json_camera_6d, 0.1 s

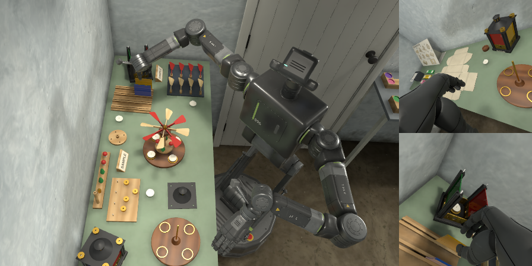R -311 -305 1884, -10 57 81, 4 -82 58, 20, tips 15 29 124, 21 65 125, 4 64 125, -13 65 122, -27 67 109. L 97 364 1272, -10 57 81, 74 -51 45, 96, tips 15 12 123, 21 -106 124, 4 -106 125, -13 -107 122, -28 -104 102. Base. Camera 1521, 10 -57 -81
{"right": {"position": [-0.311, -0.305, 1.884], "rotation": [-0.994, -0.095, -0.059, 0.044, -0.816, 0.577], "gripper": 0.020, "thumb": [0.015, 0.029, 0.124], "index": [0.021, 0.065, 0.125], "middle": [0.004, 0.064, 0.125], "ring": [-0.013, 0.065, 0.122], "little": [-0.027, 0.067, 0.109]}, "left": {"position": [0.097, 0.364, 1.272], "rotation": [-0.669, -0.644, 0.370, 0.736, -0.508, 0.447], "gripper": 0.096, "thumb": [0.015, 0.012, 0.123], "index": [0.021, -0.106, 0.124], "middle": [0.004, -0.106, 0.125], "ring": [-0.013, -0.107, 0.122], "little": [-0.028, -0.104, 0.102]}, "base": [0.000, 0.000, 0.000]}

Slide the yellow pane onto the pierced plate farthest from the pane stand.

{"right": {"position": [-0.312, -0.296, 1.896], "rotation": [-0.993, -0.100, -0.057, 0.049, -0.815, 0.577], "gripper": 0.020, "thumb": [0.015, 0.030, 0.124], "index": [0.021, 0.065, 0.125], "middle": [0.004, 0.064, 0.125], "ring": [-0.013, 0.065, 0.122], "little": [-0.028, 0.067, 0.109]}, "left": {"position": [0.097, 0.364, 1.272], "rotation": [-0.669, -0.644, 0.371, 0.736, -0.508, 0.447], "gripper": 0.096, "thumb": [0.015, 0.012, 0.123], "index": [0.021, -0.106, 0.124], "middle": [0.004, -0.106, 0.125], "ring": [-0.013, -0.107, 0.122], "little": [-0.028, -0.104, 0.102]}, "base": [0.000, 0.000, 0.000]}
